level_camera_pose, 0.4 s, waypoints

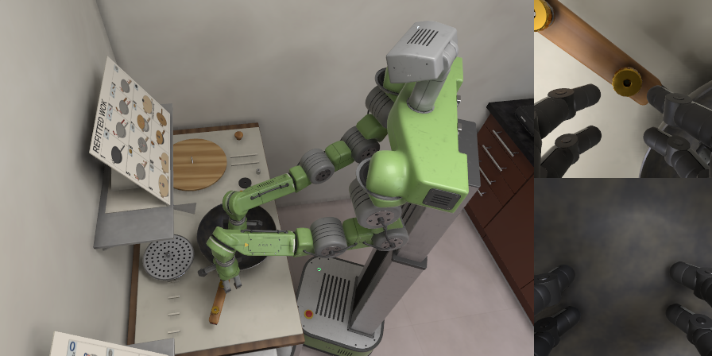R -80 1297 732, -1 100 -1, -1 -1 -100, 70, tips 18 -43 147, 18 43 146, -18 42 146, -18 -43 146. L -102 1199 527, 0 100 0, -42 0 91, 34, tips 18 25 147, 18 -25 147, -18 -25 147, -18 25 147. Base. Camera 1327, 2 78 63, 100 -2 0
R480824433499600499499499400070t500500500i500500500m500500500r500500500 L475800382500600500458500591034t500500500i500500500m500500500r500500500 B500500500

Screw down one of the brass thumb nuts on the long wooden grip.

R481827433500600500499500400070i500501500m500501501r500500502 L474800382500600500458500591034
